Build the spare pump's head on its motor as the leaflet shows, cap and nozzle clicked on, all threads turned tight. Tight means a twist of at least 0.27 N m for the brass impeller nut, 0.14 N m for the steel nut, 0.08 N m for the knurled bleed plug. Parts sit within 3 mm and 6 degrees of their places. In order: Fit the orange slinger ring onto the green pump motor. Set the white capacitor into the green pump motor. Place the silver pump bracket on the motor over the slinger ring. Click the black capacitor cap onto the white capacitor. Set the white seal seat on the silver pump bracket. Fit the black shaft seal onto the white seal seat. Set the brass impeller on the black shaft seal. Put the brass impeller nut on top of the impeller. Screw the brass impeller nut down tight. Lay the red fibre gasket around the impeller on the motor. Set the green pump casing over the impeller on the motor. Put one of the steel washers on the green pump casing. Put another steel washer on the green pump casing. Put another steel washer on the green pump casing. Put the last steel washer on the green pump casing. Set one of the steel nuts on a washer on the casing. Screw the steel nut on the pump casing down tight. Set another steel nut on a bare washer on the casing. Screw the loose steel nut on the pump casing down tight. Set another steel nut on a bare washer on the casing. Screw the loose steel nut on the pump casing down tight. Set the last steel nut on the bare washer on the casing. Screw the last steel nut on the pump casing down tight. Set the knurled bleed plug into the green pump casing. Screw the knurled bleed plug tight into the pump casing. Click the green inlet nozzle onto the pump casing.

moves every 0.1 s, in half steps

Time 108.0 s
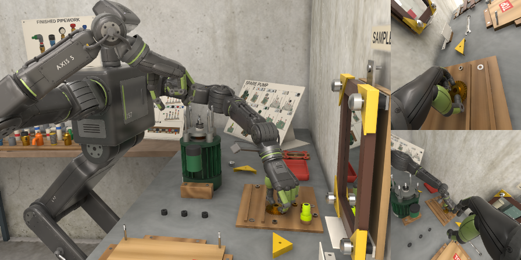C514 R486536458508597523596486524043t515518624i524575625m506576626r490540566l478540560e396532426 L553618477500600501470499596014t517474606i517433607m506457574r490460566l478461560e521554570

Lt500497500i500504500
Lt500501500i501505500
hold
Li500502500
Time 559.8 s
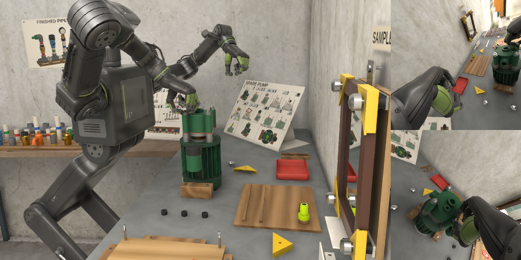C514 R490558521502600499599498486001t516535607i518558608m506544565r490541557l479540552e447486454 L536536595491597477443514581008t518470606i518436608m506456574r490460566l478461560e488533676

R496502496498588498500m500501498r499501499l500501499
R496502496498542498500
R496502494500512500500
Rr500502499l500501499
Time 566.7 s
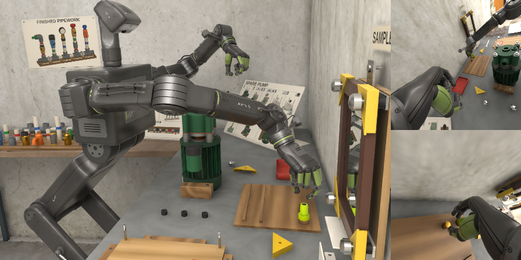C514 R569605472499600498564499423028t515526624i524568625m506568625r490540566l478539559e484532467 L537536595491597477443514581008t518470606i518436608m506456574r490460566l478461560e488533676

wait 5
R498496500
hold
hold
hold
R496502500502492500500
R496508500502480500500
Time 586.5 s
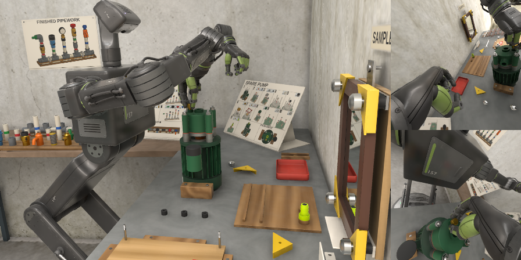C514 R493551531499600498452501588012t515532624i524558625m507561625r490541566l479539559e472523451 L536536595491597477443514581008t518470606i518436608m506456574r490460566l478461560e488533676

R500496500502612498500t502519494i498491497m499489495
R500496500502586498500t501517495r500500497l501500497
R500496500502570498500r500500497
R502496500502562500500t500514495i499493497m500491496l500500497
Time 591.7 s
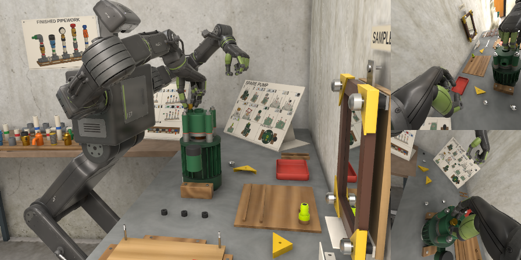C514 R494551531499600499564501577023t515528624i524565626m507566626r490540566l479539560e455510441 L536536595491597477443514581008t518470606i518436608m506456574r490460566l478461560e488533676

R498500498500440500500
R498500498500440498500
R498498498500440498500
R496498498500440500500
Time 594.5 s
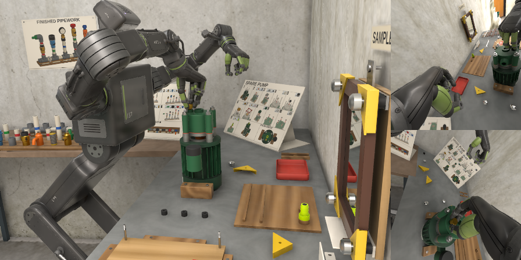C514 R494551531499600499568502573011t514532624i524557625m506558625r490541557l478541552e451504442 L536536595491597477443514581008t518470606i518436608m506456574r490460566l478461560e488533676

R498498498500584500500r499501499
R498498498500596500500e500414566
R498498498502606500500t503514496i498491497r500501499
R498498498502614500500t503516495m500492496e510410612
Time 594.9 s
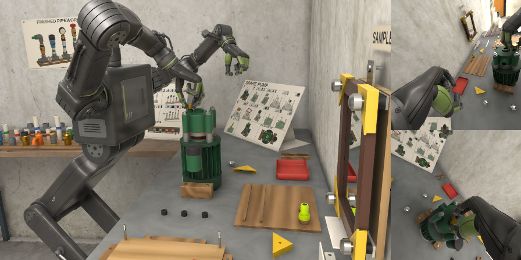C514 R494551531499600499600501508011t514532624i524557625m506558625r490542556l478542551e451487456 L536536595491597477443514581008t518470606i518436608m506456574r490460566l478461560e488533676

R498498498500618500500t503515495r500501499
R498498498500620500500t503517495i497490497m500491496
R498498498500622500500t503519494i497489496e515458625
R498498498500606500500m499490496
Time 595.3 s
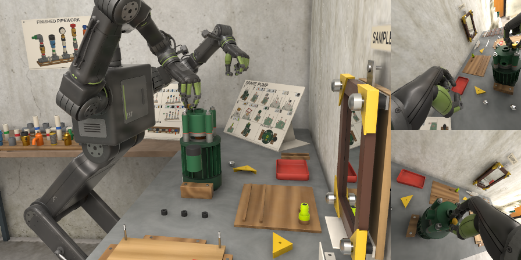C514 R494550531500600499569500428010t515532624i524557626m507558625r490543556l478542551e454473482 L536536595491597477443514581008t518470606i518436608m506456574r490460566l478461560e488533676

R498498498500560500500
R498498498500520500500t503519493m499490495
Rt503515495i497491496m500492496
Rt502513496i498492497m500493497
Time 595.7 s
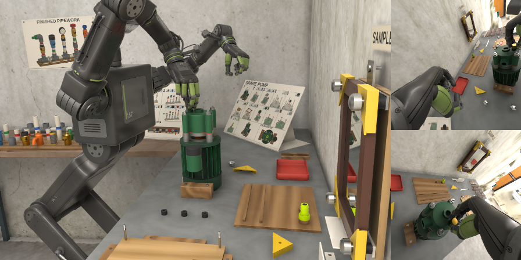C514 R494550531500600499547499412010t515532624i524556626m506557625r490543556l478542551e455472489 L536536595491597477443514581008t518470606i518436608m506456574r490460566l478461560e488533676

R498498498502514500500t502516495i498491497m500493497
R498498498502558500500t502517494i498490496
R498498498500584500500t501510497i498494498m500496498e544524534
R498498500500556500500t500502500i499499500m500499500e546532507
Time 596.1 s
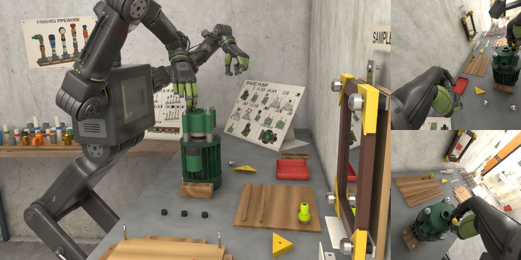C514 R494550531500600499514499401010t515532624i525557626m506558626r490543556l478542551e460474493 L536536595491597477443514581008t518470606i518436608m506456574r490460566l478461560e488533676

R498498498t500498500i500501500m500501500
Rt501496500i500503500m500503500e510508497
R496498498500500500500t501494499i500509499m500507499r500500501l500500501
Rt501495500i500510499m500507499r500500503l501498503
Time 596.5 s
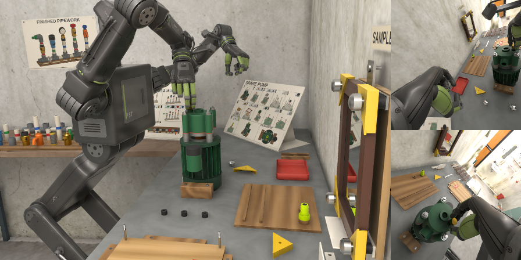C514 R494550531500600499505499400018t515528624i524561626m506562626r490543556l478542551e463477492 L536536595491597477443514581008t518470606i518436608m506456574r490460566l478461560e488533676

Rt500499500i499507499r500499504l501497504
R500498498500484500500i499502500m500501500r500498507l500499504
R500500498500442500500i499499500r500499504l500499502e473484485
R500500498500400500500r500501503l500500502
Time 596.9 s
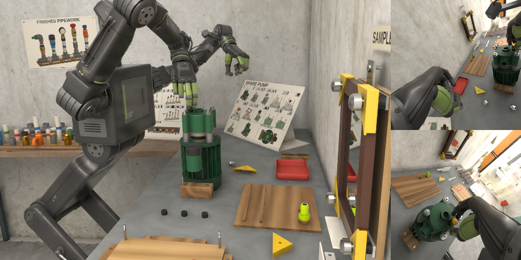C514 R494550531499600499524500403025t515527624i524567625m506566625r490541562l478540556e461476490 L537537595491597477443514581008t518470606i518436608m506456574r490460566l478461560e488533676

R496498498500384500500t500501500r500500502
R498498498502380500500l501500502
R500498498502380500500
R500500500500382498500r500500502l500500502
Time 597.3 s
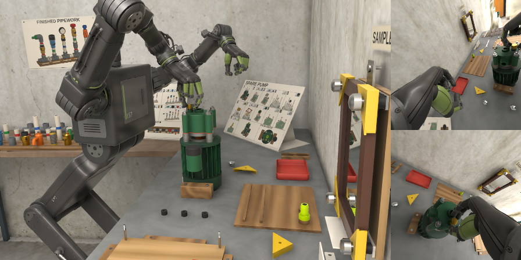C514 R494550531499600500584501447023t515528624i523566625m506566625r490541564l479539557e457481469 L536536595491597477443514581008t518470606i518436608m506456574r490460566l478461560e488533676

R498500500500382498500r500500502l500500502
R498498500500388500500r500499501e482586395
R498498498500394500500
R498498498500400500500
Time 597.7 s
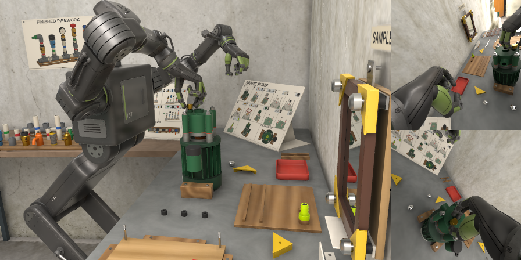C514 R494551531499600499593501538023t515528624i523566625m506566625r490540566l478539559e454499447 L536536595491597477443514581008t518470606i518436608m506456574r490460566l478461560e488533676

R500500498500412500500
R500500498502426500500e507556476
R498498498502436500500
R498498498500440498500
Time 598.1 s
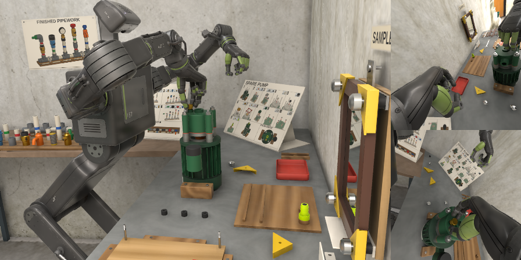C514 R494551531499600499557501582023t515528624i523566625m506566625r490540566l478539559e455512441 L537536595491597477443514581008t518470606i518436608m506456574r490460566l478461560e488533676

R498500498500440498500
R498498498500440500500
R498498498500440500500
R498500498500440500500e535526522
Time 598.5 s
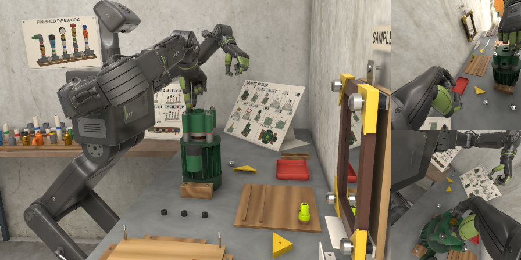C514 R494551531499600499522501598023t515528624i523566625m506566625r490540566l478539559e461521442 L536536595491597477443514581008t518470606i518436608m506456574r490460566l478461560e488533676

R498500498500424500500
R498498498500400498500
R498500500500386498500e572526572
R498500500500380498500m500499500e567504582
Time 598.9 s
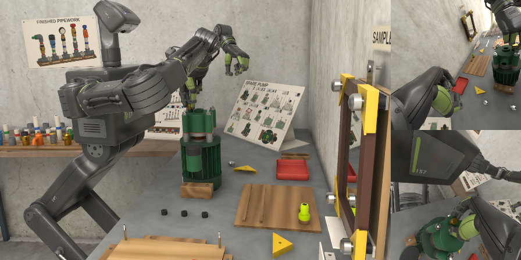C514 R494551531499600500449500586023t515528624i523566625m506566625r490540566l478539559e474527452 L537536595491597477443514581008t518470606i518436608m506456574r490460566l478461560e488533676

R496498498498380500500t500504500i500496500m500495500e559488589
R496498498498380498500e551488589
R496498498498410498500t500504500i500496500m500495500
R498500498498460500500t500499500i500496500m500495500
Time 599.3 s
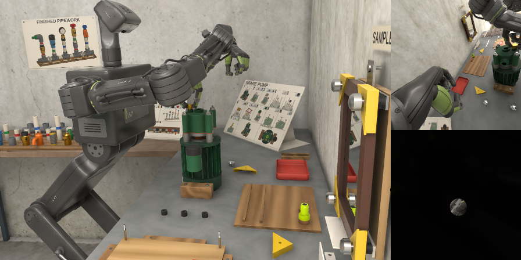C514 R494551531499600500404499527017t515530624i523563625m506561625r490540566l478539559e484526469 L537536595491597477443514581008t518470606i518436608m506456574r490460566l478461560e488533676

R498500496498522500500i500496500m500495500
R498498496500578498500i500496500m500495500e467488440
R498498496500610498500t500501500i500501500m500499500
R498498498500620500500t501509498i500498499m500496498r500500499l500500499
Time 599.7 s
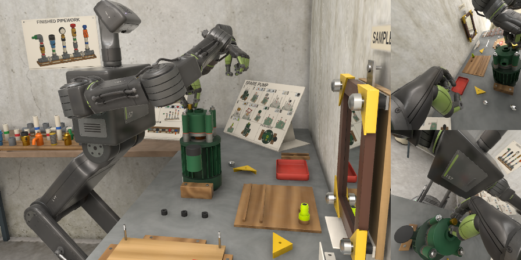C514 R494551531500600499421500562015t515529624i524559625m506559626r490540566l478539559e479525459 L536536595491597477443514581008t518470606i518436608m506456574r490460566l478461560e488533676

R500498500500622500500t501516496i499494498m499492496r500500497l501500497e427480414
R500498500500624500500t502520493i499492497m499489494
R498498500502606498500t502518494r500500497e427458442
R498498500502582498500t502518494i498491497m500489495r500500497l501500498
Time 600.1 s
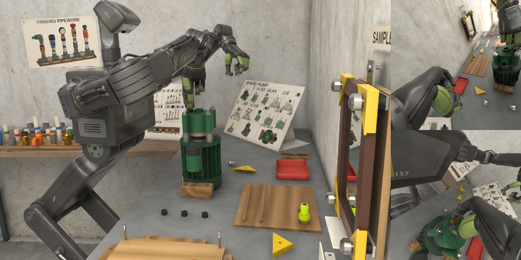C514 R494551531499600498487502599010t515533624i524558625m506558625r490540563l479539557e463519444 L537536595491597477443514581008t518470606i518436608m506456574r490460566l478461560e488533676

R498498500502566500500t501512497i499494499m500492497l501500498
R498498500502562500500r500500497l500500498
R498498498500560500500t501513496i499495498r500500497l500500498
R498498498500560500500l500500498e466450500
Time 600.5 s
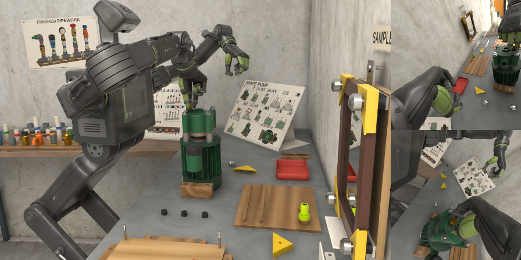C514 R494551531499600499537501593011t515532624i524557625m506558626r490540560l479539555e455511441 L536536595491597477443514581008t518470606i518436608m506456574r490460566l478461560e488533676

R498498498500560500500
R498498498500560500500r500501498l500501498
R498498498500568500500
R498498498500582500500
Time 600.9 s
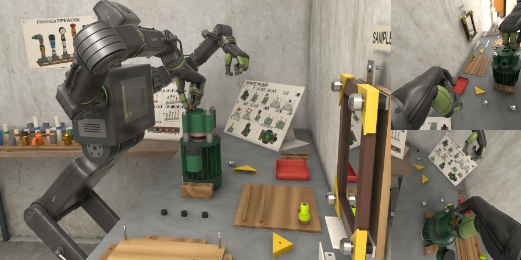C514 R494551531499600499578502562011t515532624i524558625m506558626r490540557l479540552e450500444 L536536595491597477443514581008t518470606i518436608m506456574r490460566l478461560e488533676

R498498500500592500500r499501499l500501499e491414563
R498498498500600500500
R498498498500608500500t502515495i499494498m500491496r499502499l500501499
R498498498500614500500t502517494i499493497e511420622
